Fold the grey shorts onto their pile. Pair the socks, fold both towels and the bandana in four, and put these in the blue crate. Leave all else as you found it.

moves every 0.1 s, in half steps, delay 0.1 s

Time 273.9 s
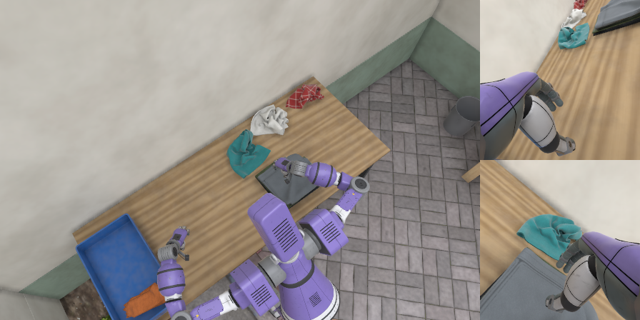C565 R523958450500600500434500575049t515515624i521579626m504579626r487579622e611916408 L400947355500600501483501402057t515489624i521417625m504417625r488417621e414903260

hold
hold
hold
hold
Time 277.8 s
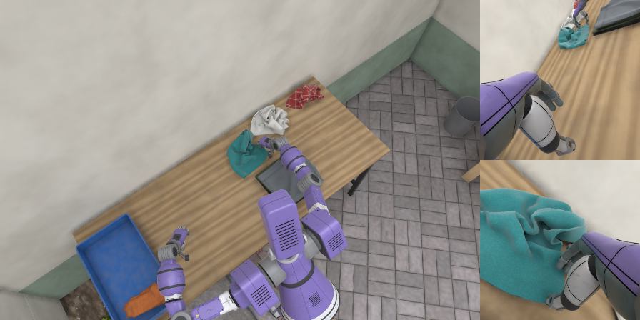C565 R503990500500600500430500571044t515517624i521577626m504577626r487577622e557931421 L400947355500600501483501402057t515489624i521417625m504417625r488417621e414903260

R500506500
R500504500
R500506500
Rt500502500i500497500m500497500r500497500
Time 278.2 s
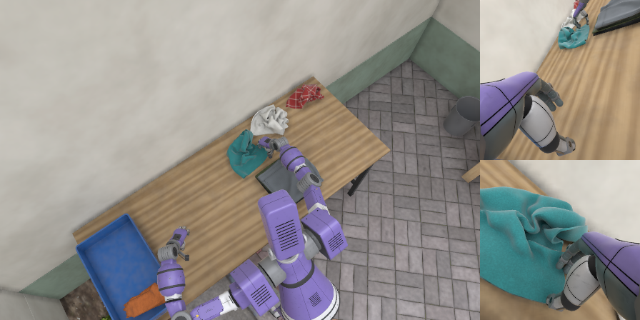C565 R503991500500600500430500571044t515517624i521576626m504577625r487577622e556931421 L400947355500600501483501402057t515489624i521417625m504417625r488417621e414903260

Rt500506499i500496499m500498499r500494500
Rt502520496i499488498m500494499r500494500
R502506501t503532491i499482496m500491498r500495500
Ri499484496m500491498r500496500
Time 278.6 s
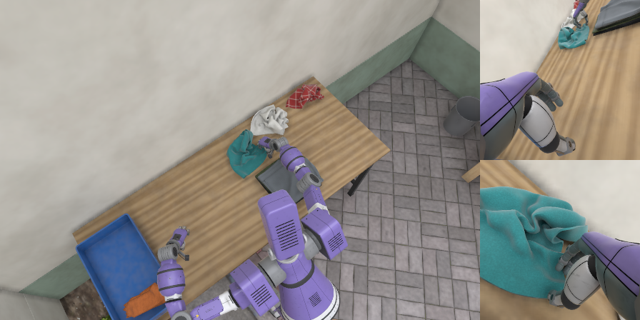C565 R503992501500600500430500571028t516528623i521569624m504573625r487571622e556931421 L400947355500600501483501402057t515489624i521417625m504417625r488417621e414903260

R501504498t501513497i500491498m500493499r500494500
Rt499498502i500497500r500493500
R500504500t499494503i500499501m500498501r500494500
Rt499493503r500495500
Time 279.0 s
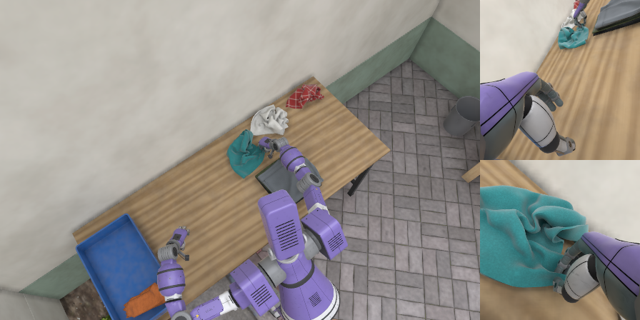C565 R503992500500600501430500571005t517542620i520561623m504564623r487565622e556931420 L400947355500600501483501402057t515489624i521417625m504417625r488417621e414903260

R500506500t499493503i500500501r500496500
Rt500495502i501501501m500500501
Rt500494502i501503501m500502501r500501500
Rt500490502i501507501m500505501r500507500
Rt499488502i500510501m500507501r500510500
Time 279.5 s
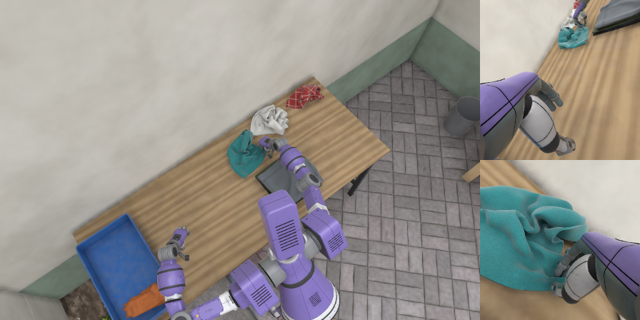C565 R503992501500600501430499571010t516536622i521560624m504563624r487560622e555931421 L400947355500600501483501402057t515489624i521417625m504417625r488417621e414903260

R501506498t499488501i500510501
Rt499489501i500508501m500505501
Rt500491501i500506501
Rt500493501m500503501
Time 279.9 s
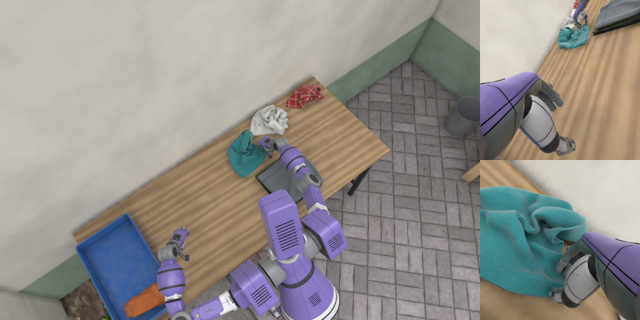C565 R503992501500600501430499571028t515526623i521569625m504569625r487570622e555931421 L400947355500600501483501402057t515489624i521417625m504417625r488417621e414903260

R503506499t500499501i500501501m500499501r500498500
Rt501505500i500499500m500499500r500496500
Rt502519496i500491498m500495499
Rt503532490i500484496m500491497r500497500
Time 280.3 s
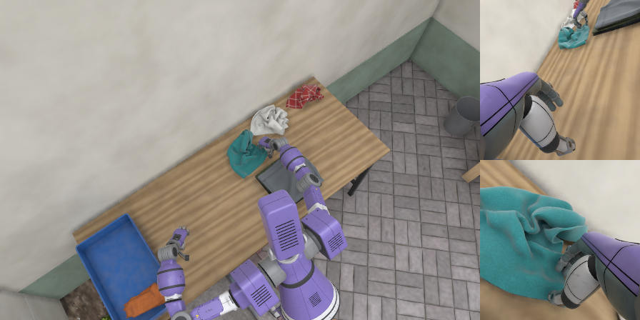C565 R503991501500600501430499571032t515523624i521570625m504570626r487568622e556931421 L400947355500600501483501402057t515489624i521417625m504417625r488417621e414903260

Rt504534486i499481494m500489496r500498500
Ri499485495m500491497r500496500
Rt502513494i499489497m500494499r500496500
Rt501508497i500492498m500496500
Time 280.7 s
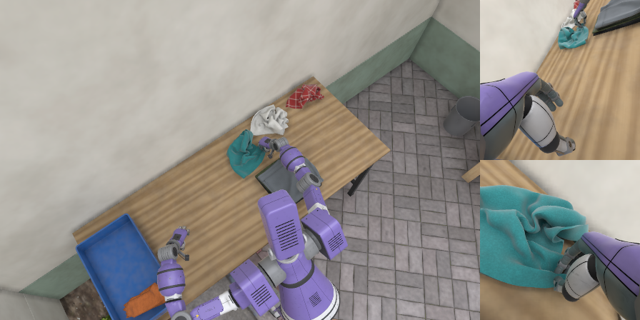C565 R503992501500600500430500571001t516545619i520561623m504562623r487565622e556931420 L400947355500600501483501402057t515489624i521417625m504417625r488417621e414903260

R500504500t501504499i500493499m500497500r500497500
R500506500t500501500i500495499m500497500r500497500
Rt500499501i500497500m500498500r500497500
Rt500499501
Rt500501500i500496499
Rt501511496i500492497m501495498r500499500
Rt502520491i500487495m501493497
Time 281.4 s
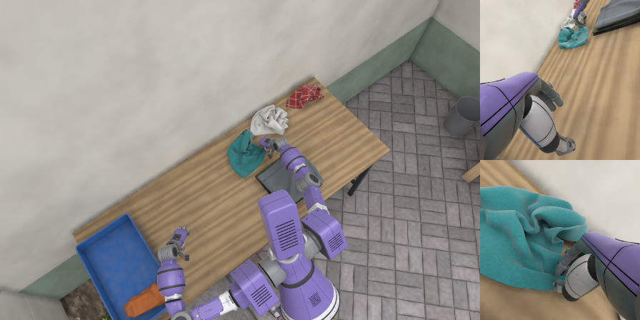C565 R503992501500600501430499571002t516543621i521559624m504561624r487558622e555931421 L400947355500600501483501402057t515489624i521417625m504417625r488417621e414903260

Rt504526486i499482493m501491496
Rt504526485i499482492m500490496
Rt504526485i499481492r500499500
Rt504527485m500489496
Ri499480492r500498500
hold
Rt504528485m501489496
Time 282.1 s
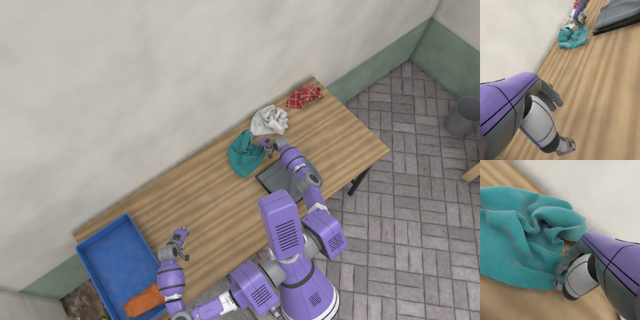C565 R503992501500600501430499571001t515544621i519560624m504560624r487556622e555931421 L400947355500600501483501402057t515489624i521417625m504417625r488417621e414903260

Rt505528484i502479491
Rm501489495r500499500
Ri501478491m501488495
Rt504529484
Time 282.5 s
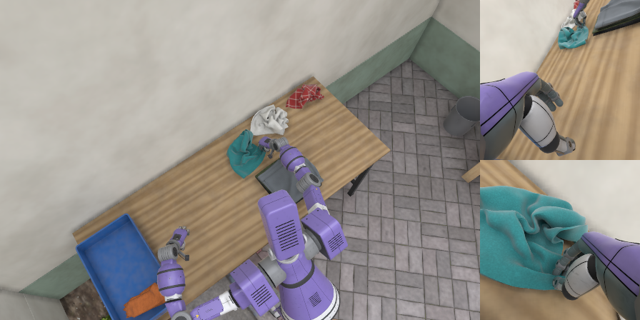C565 R503992501500600501430499571001t517544621i523559625m504560625r487555622e555931421 L400947355500600501483501402057t515489624i521417625m504417625r488417621e414903260

hold
R501504498r500499500
R501488498t503530483m500487495
R499466497498500499500
R497442497498500499500i497478490r500499500
R493428495m501486494
